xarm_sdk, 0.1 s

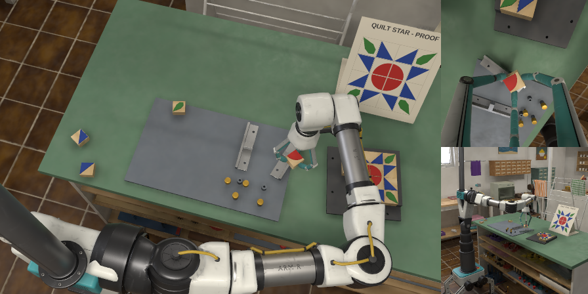R 478 -412 83, 0 0 -100, -99 15 0, 41, tips 0 -28 199, 21 12 199, -24 14 199. Base. Camera -82 -333 1333, 39 10 -91, 25 -97 0
arm.set_servo_cartesian([477.7, -411.8, 83.3, 179.8, 0.0, -98.4])
arm.set_gripper_position(197)
arm.move_thumb(0.0, -28.1, 199.1)
arm.move_index(20.9, 11.6, 198.5)
arm.move_middle(-24.4, 13.7, 198.9)
base.move(0.0, 0.0, 0.0)

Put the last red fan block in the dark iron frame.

arm.set_servo_cartesian([474.8, -477.3, 83.7, 179.8, 0.0, -111.4])
arm.set_gripper_position(125)
arm.move_thumb(0.0, -21.1, 197.6)
arm.move_index(18.4, 9.8, 197.6)
arm.move_middle(-18.3, 6.7, 197.8)
base.move(0.0, 0.1, 0.0)
